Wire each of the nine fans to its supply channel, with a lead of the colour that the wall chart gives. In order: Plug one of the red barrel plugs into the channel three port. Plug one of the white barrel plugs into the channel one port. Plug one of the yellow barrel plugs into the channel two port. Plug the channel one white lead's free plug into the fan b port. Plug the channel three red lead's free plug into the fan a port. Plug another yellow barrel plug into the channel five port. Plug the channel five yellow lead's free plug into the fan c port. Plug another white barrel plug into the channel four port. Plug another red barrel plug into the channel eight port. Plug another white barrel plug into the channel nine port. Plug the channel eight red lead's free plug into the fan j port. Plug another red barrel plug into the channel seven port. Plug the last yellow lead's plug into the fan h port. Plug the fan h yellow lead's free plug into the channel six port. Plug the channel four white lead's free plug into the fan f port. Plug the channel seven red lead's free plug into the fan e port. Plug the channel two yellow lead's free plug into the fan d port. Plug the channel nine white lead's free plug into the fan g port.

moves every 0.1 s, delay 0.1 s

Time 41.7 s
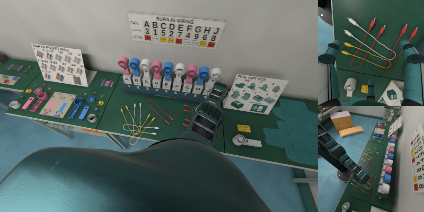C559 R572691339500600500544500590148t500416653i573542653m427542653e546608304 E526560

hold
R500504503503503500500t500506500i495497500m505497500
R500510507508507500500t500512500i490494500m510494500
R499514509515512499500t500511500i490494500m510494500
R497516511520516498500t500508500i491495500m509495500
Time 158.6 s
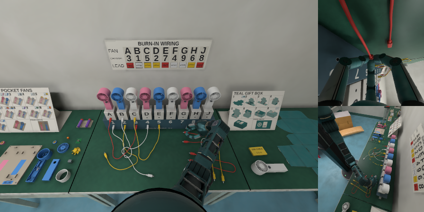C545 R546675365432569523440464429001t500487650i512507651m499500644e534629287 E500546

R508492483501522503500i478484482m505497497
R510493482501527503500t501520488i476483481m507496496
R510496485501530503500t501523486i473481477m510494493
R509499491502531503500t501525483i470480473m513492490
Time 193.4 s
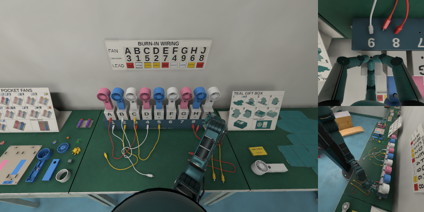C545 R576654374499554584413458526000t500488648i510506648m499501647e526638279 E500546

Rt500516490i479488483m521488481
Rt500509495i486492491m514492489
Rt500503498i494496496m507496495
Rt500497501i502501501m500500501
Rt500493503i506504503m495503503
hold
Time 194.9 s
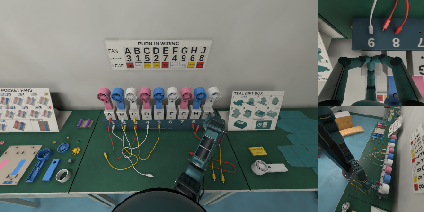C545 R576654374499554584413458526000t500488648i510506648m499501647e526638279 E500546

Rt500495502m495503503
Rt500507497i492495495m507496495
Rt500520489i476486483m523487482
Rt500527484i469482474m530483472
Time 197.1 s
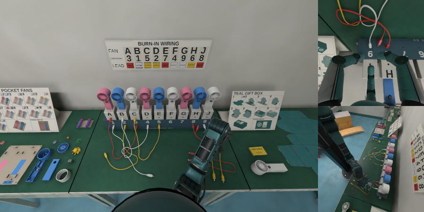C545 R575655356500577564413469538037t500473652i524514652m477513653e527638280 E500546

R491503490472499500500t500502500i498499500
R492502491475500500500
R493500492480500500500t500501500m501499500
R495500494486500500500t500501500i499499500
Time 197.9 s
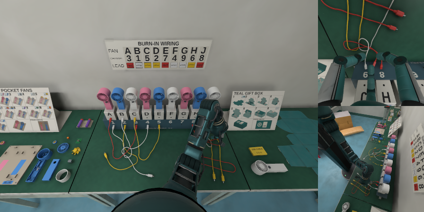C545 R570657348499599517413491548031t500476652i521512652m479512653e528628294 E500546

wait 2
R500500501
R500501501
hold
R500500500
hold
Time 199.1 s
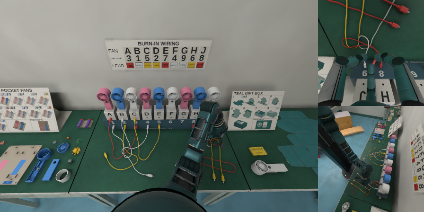C545 R570659350498597525411488543016t500483650i513508650m486508650e527629292 E500546

R499515512523488501500t500496502i505503503m496502503
R498516512525488501500t500497502i504502502
R497515513525489500500t500497502i504502502
R496514514524490500500
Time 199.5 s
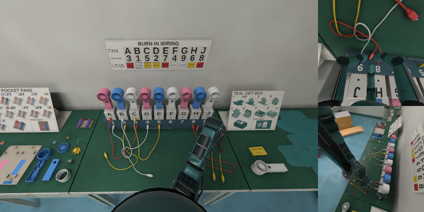C545 R569665356490584554405475521021t500480652i516509652m484509652e525638280 E500546

R496511513521492500500
R497508511517494501500
R498505507511497500500
hold
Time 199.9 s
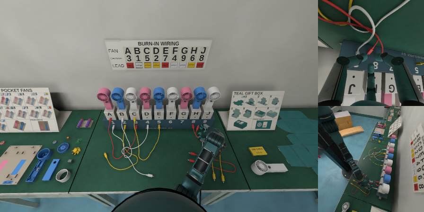C545 R568669362483566573404471503022t500480653i516509652m483510653e522643270 E500546

R499500500501500500500
hold
R500500500
R500504502
R499508504
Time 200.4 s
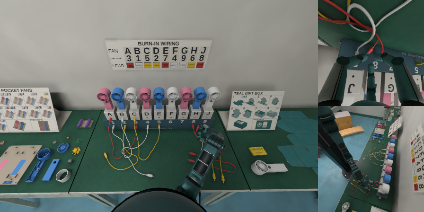C545 R568669362483564575404472502022t500480653i516509652m483510653e521644269 E500546

R497512506
R497514508
R497516508500499500500
R496515508
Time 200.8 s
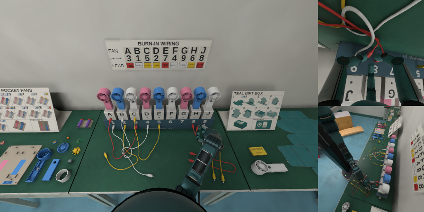C545 R567674364483564575404472502022t500480653i516509652m483510653e521643270 E500546

R495514508
R494513509
R495512508
R495509506t500501500
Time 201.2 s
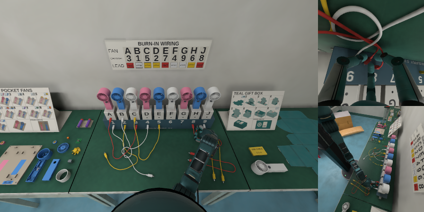C545 R565680368482564575404472501022t500480653i516509652m483510653e521643271 E500546

R497506503i501501501
Ri502501501
hold
Ri503502501
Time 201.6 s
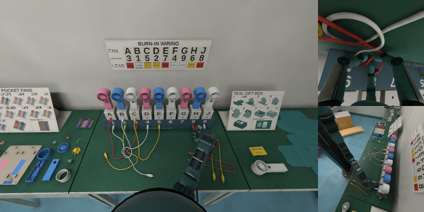C545 R564682370482564575404472501020t500481653i515509652m483510653e520643272 E500546

Rt500501500i502501501m501499500
Rt500505500i497498501m505497500
Rt500505500
Rt500505500i496498500m505497500
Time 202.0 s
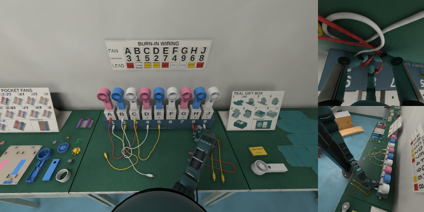C545 R564682370482564575404472501017t500483653i514508652m485509653e520643272 E500546

Rt500505500i496497500m505497500
Rt500505500i496498500m505497500
Rt500505500i496498500m505497499
Rt500505500i495497500m506497500
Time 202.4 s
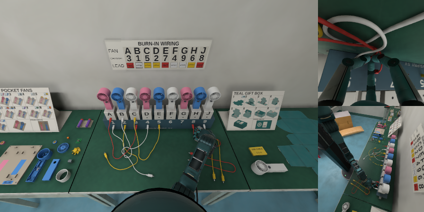C545 R564682370482564574404472501005t500490653i510506653m491505653e520643272 E500546

Rt500506500i495497500m505497500
R500498499t500507499i494497499m506496499
R501495496t500507498i492496498m507496498
R503491491t500513493i485491491m516491490
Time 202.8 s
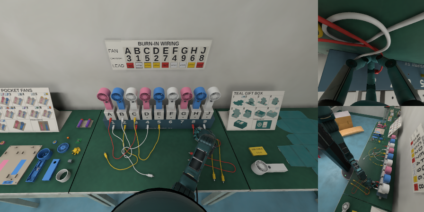C545 R564682369482564574404472501000t500493655i508504655m493504655e520643272 E500546

R503485487t500525484i471483477m530483476
R503479484t500534475i461477461m540477460
R503475483t500534474i461477460m541477459
R501481487
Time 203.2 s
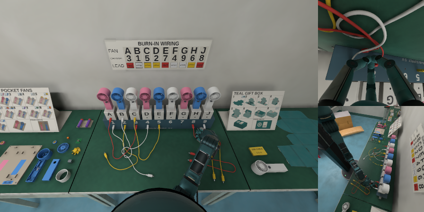C545 R565676364482564574404472502000t500494654i506503654m495503654e520644269 E500546

Rt500501499i498499499m502499498
hold
Rm502499498
Rt500507496i491495495m509495495
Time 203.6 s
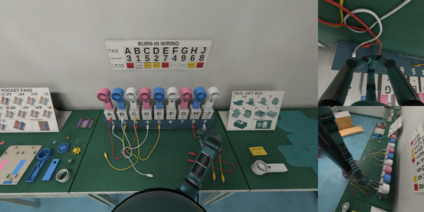C545 R565671361482564574404472502000t500493654i507504655m493504655e519644267 E500546

Rt500510495i489493493m512493493
Rt500509495m511494493
Rt500507497i492495495m508495495
Rt500504498i496498497m504497497
hold
Ri495497497m505497497
Rt500505497i494496496m506496496
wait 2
Rm507496496
R501501501499501501500t500503498i495497497m505497497
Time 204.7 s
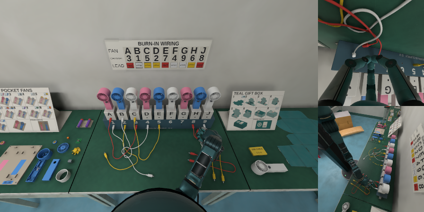C545 R565671361482564574404472501000t500493653i507504653m493504653e520644267 E500546

R503503503498502502500t500497498i501501498m499501498
R504506505498503503500t500489499i508505499m492505499
R503509507497503503500t500488500i510506500m490506500
R502512508497503503500
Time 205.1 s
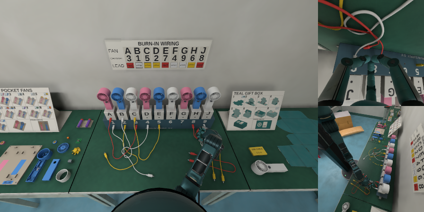C545 R566673362482566573405469505010t500486652i511506652m489506652e521644269 E500546

R500512509497504503500
R497513509497504503500
R496512509498503503500
R495512508499502502500t500501500i499500500
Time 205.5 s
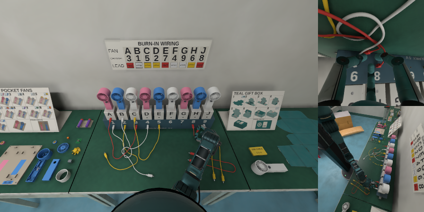C545 R566678366483568571407465511023t500480653i517510653m483510653e522642273 E500546

R494512508499501501500m501500500
R494510507
R494508505
R495506503i501501500
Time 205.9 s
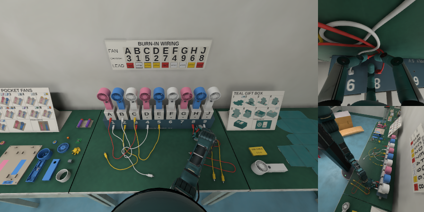C545 R564683369483568571408463513021t500481652i515509652m483510653e522641275 E500546

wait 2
Ri504502501
hold
Rt500504500i498499501m505497499
hold
Rt500504501i498499501m505497500
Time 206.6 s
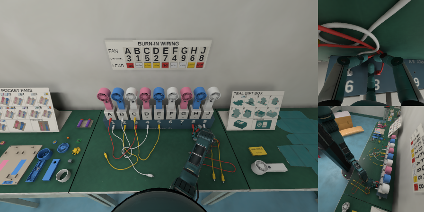C545 R563683370483568571408464513018t500483652i514508651m484509653e521641276 E500546

Rt500504500i497498501m504498500
Rt500500501m504498500
Rt500499500i496498501m505497500
Ri496498500
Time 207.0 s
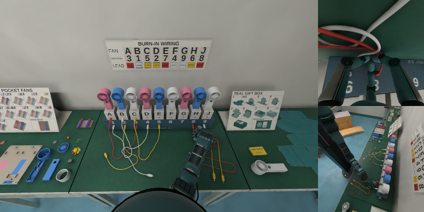C545 R563683370483568571408463513008t500487653i510506652m490506653e521641276 E500546

Ri495497500m505497500
Ri495497499m505497499
Ri495497499m506497499
Ri494496499m506497499
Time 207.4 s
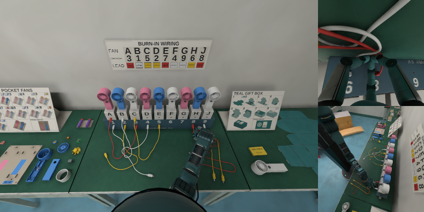C545 R563683370483568571408463513003t500487652i507504653m494504654e521641276 E500546

hold
Rt500503499i493496496m508496495
Rt500513493i481489486m520488485
Rt500523487i469482473m532481472
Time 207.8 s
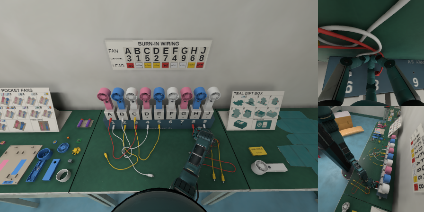C545 R563683370483568571408463513002t500487652i507504655m494503655e521641276 E500546

Rt500527481i462478461m539478460
Rt500524483i462478462
hold
R501500500
